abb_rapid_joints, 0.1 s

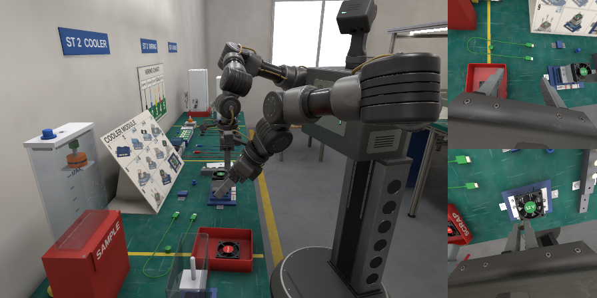R joints 110 -3 -109 88 -71 21 17, 505 9 135, 0 -1 -100, -26 -97 1, 10. L joints 109 42 -113 124 -49 -23 -44, 557 184 150, 54 -31 -79, -50 -87 0, 76. Torso joints 651. Base. Camera 701 826 506, -21 -91 -35, -97 22 -1
T_ROB_R: MoveAbsJ [110.4,-3.2,-109.2,88.3,-70.6,20.8,16.8], vmax, fine, tool0;
T_ROB_R: g_MoveTo 10.2;
T_ROB_L: MoveAbsJ [109.4,42.0,-113.1,124.3,-48.6,-22.7,-43.6], vmax, fine, tool0;
T_ROB_L: g_MoveTo 75.8;
Set_torso [651.4];
Set_base [0.0,0.0,0.0];

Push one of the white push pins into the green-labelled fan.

T_ROB_R: MoveAbsJ [109.6,-3.4,-109.5,88.3,-70.3,20.1,16.9], vmax, fine, tool0;
T_ROB_R: g_MoveTo 0.3;
